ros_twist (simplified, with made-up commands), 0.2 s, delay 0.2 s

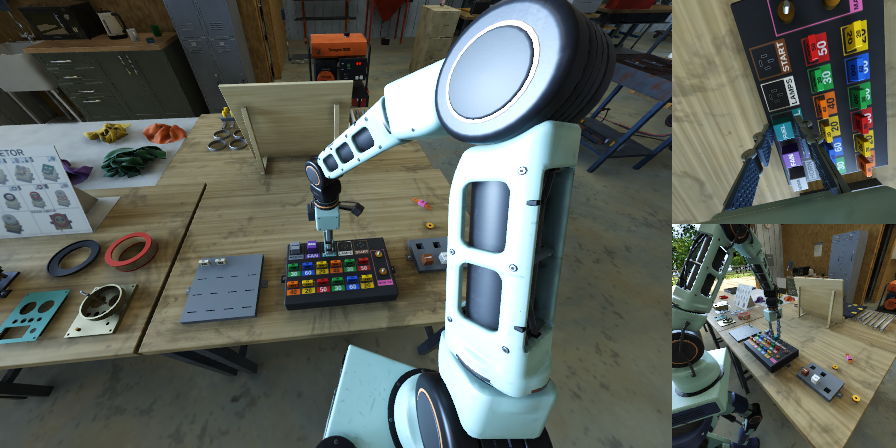R 370 307 77, 0 0 -100, -92 -40 0, 38. Base. Camera -7 159 657, 61 20 -77, 31 -95 0

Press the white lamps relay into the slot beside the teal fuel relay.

twist: {linear: {x: 0.001, y: -0.003, z: 0.066}, angular: {x: 0.00, y: 0.00, z: 0.00}}
gripper: {position: 0.041}
cmd_vel: {linear: {x: 0.000, y: 0.000}, angular: {z: 0.00}}
